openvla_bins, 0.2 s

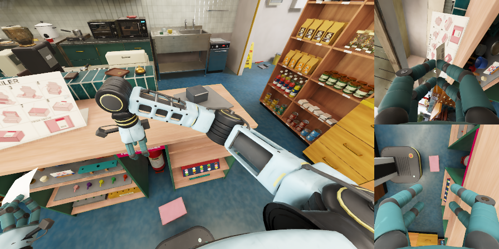R -169 85 452, 0 70 71, -34 -67 66, 47, tips 19 -32 131, 19 31 131, -19 31 131, -19 -32 131. L -512 236 373, -57 -69 44, 7 50 87, 0, tips 19 5 130, 19 -7 130, -19 -5 130, -19 6 130. Base. Head -20 45. Camera 1385, 0 -71 -71

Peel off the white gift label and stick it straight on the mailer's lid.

129 128 127 128 128 128 107 128 128 128 128 128 128 128 128 128 128 128 128 128 128 127 129 128 128 0 128 128 128 128 128 128 128 128 128 128 128 128 100 134 139 128 128
